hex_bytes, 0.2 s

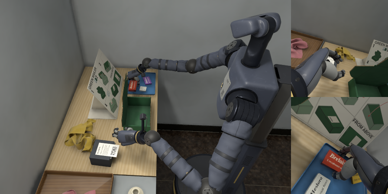R -86 1131 1297, 0 100 0, -100 0 8, 62, tips 15 8 124, 24 86 126, 6 84 125, -9 40 66, -21 39 60. L -112 953 742, -25 59 77, 95 0 30, 30, tips 15 -25 124, 23 -69 125, 7 -69 125, -10 -41 66, -21 -39 59. Base. Camera 1949, 1 69 72, 100 -1 0

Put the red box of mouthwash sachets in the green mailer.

80A7CF7B48008008009F180086980080079C80080079D7FF800800800800800800800800800800800800AFE800800800800800800800800800800800800800800800800800800
